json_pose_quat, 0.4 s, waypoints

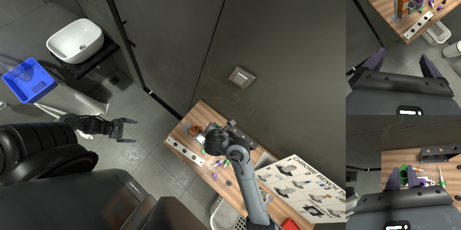R 468 -35 1160, 61 7 -79, 10 -100 -1, 24. L 167 292 1102, 47 -52 -71, -76 -65 -3, 94. Base. Camera 200 34 1817, 24 21 -95, 66 -76 0
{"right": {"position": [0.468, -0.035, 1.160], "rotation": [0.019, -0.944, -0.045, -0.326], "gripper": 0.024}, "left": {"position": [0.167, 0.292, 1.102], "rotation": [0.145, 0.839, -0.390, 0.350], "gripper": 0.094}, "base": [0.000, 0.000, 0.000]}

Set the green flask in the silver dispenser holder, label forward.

{"right": {"position": [0.436, -0.027, 1.120], "rotation": [-0.067, -0.926, 0.191, -0.318], "gripper": 0.016}, "left": {"position": [0.166, 0.292, 1.103]}}
